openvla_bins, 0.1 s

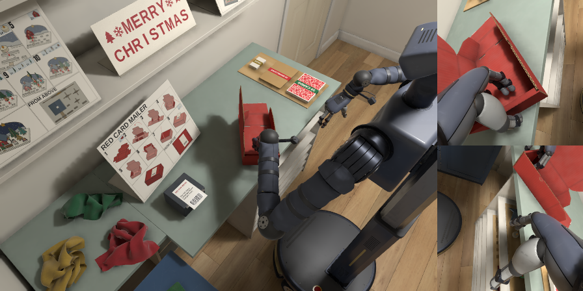R 522 -116 1483, 10 57 82, -92 36 -14, 96, tips 16 -13 123, 24 106 124, 7 107 125, -10 40 67, -21 39 60. L 195 45 1390, 0 73 69, 2 69 -73, 44, tips 15 -17 125, 24 -76 126, 6 -77 126, -10 -41 66, -22 -39 60. Base. Camera 2033, 0 -61 -79

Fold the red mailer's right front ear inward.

128 128 128 128 128 128 255 128 128 128 128 128 128 128 128 128 128 128 128 128 128 128 128 129 128 127 128 128 97 128 126 128 128 132 128 128 131 128 128 128 128 128 128 128 128 128 128
